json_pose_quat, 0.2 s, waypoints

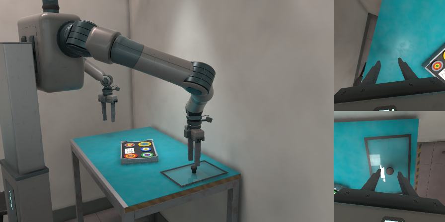R 544 -342 63, 0 0 -100, -39 -92 0, 62. L 541 420 129, 0 0 -100, 26 -97 0, 64. Camera -435 -1243 612, 65 73 -22, 74 -67 -1
{"right": {"position": [0.544, -0.342, 0.063], "rotation": [0.001, 0.980, -0.200, 0.001], "gripper": 0.062}, "left": {"position": [0.541, 0.420, 0.129], "rotation": [0.001, 0.992, 0.130, 0.000], "gripper": 0.064}}

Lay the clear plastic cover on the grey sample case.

{"right": {"position": [0.545, -0.345, 0.026], "rotation": [0.004, 0.981, -0.196, 0.001]}, "left": {"rotation": [0.000, 0.992, 0.130, 0.002]}}
